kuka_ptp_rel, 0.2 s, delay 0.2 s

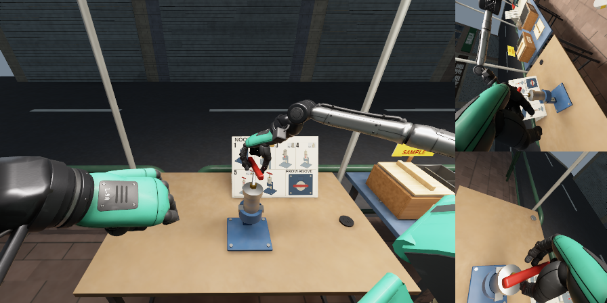R joints 89 86 -90 105 96 -53 -10, 463 -367 341, -1 0 -100, 88 47 -1, 31, tips 14 24 125, 24 69 126, 7 71 126, -10 40 66, -21 39 59. L joints 63 32 -52 133 72 -77 -27, 323 -49 434, 48 -14 -86, 27 96 -1, 11, tips 15 -28 124, 15 -65 125, 6 -43 74, -10 -40 66, -21 -39 60. Torso joints 438. Base. Head -30 31. Camera 78 -45 700, 74 -43 -52, -50 -86 0

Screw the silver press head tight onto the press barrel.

R: PTP_REL {A1 -0.76, A2 -3.41, A3 1.03, A4 3.63, A5 -14.06, A6 -12.12, A7 29.65}
R: GRIP(27.5)
R: SET_thumb({thumb_x 0.7, thumb_y 1.2, thumb_z 0.4})
R: SET_middle({middle_x 0.0, middle_y -1.8, middle_z -0.8})
L: PTP_REL {A1 -0.06, A2 0.09, A3 0.06, A4 -0.05, A5 0.08, A6 0.06, A7 -0.14}
L: GRIP(11.3)
